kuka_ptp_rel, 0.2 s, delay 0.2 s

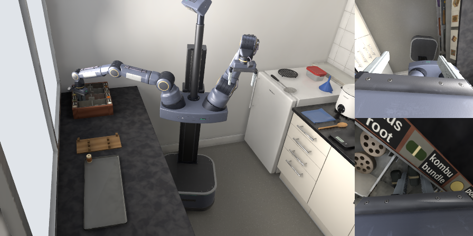R joints 100 62 -7 25 11 73 -76, -65 -821 44, 0 1 -100, -47 -88 -1, 28. L joints -18 15 3 60 -21 111 15, 428 209 517, 0 0 -100, 0 -100 0, 110. Torso joints 563. Base. Camera 1884 -136 1248, -83 1 -56, -2 100 5

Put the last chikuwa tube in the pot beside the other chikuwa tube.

R: PTP_REL {A1 0.04, A2 -1.11, A3 0.00, A4 0.48, A5 -0.04, A6 0.63, A7 -0.04}
